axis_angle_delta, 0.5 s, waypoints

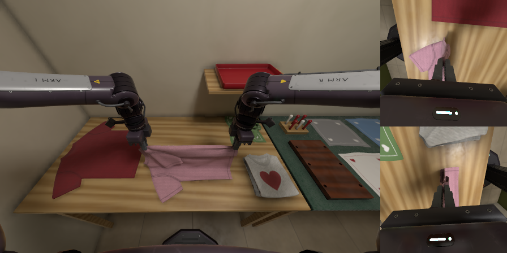R 467 -199 185, -5 0 -100, -100 0 5, 4. L 465 199 184, -5 0 -100, 100 0 -5, 4. Base. Head 0 45. Camera 137 0 641, 70 0 -71, 0 -100 0

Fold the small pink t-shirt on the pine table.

right position: 0.0 0.0 0.0; gripper: 0.6
left position: 0.0 0.0 0.0; rotation: 0.23 0.94 0.26 0.1; gripper: 0.6
